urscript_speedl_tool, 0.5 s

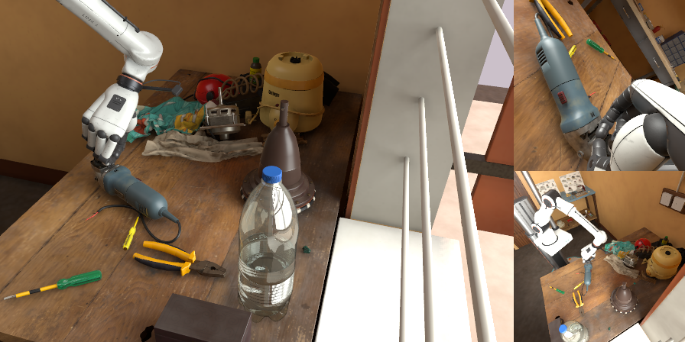R -356 685 1033, -28 96 6, -24 -1 -97, 0, tips 24 56 155, 26 77 157, 9 61 101, -14 57 89, -30 56 81. Base. Camera 1511, 2 56 83, 100 -3 0

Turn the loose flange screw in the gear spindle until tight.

speedl(in_tool([0.001, -0.002, -0.001, 0.09, -0.01, 0.31]), a=5)
rq_move(255)
set_thumb([0.001, 0.003, 0.000])
set_index([0.000, -0.003, 0.000])
set_middle([0.001, 0.000, -0.014])
set_ring([0.000, 0.003, -0.014])
set_little([-0.001, 0.003, -0.010])
set_base([0.000, 0.000, 0.000])
